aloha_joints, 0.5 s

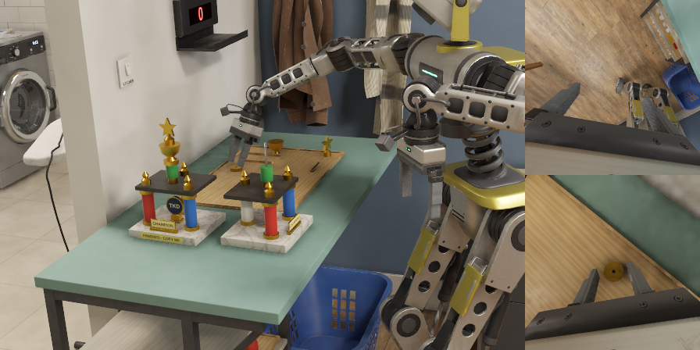R joints 65 76 -93 57 -60 45 -48, 458 -591 38, 41 11 -91, 26 -96 0, 50. L joints 120 88 -109 128 97 -98 40, 308 350 229, 0 0 -100, 0 -100 0, 110. Torso joints 415. Base. Camera 937 1616 793, -23 -91 -34, -96 26 -5
[2.094, 1.543, -1.910, 2.237, 1.697, -1.705, 0.700, 1.00, 1.138, 1.318, -1.618, 1.000, -1.043, 0.791, -0.831, 0.45, 0.415, 0.000, 0.000, 0.000]

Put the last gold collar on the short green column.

[2.094, 1.543, -1.910, 2.237, 1.697, -1.705, 0.700, 1.00, 1.099, 1.292, -1.614, 0.964, -1.006, 0.766, -0.866, 0.45, 0.415, 0.000, 0.000, 0.000]
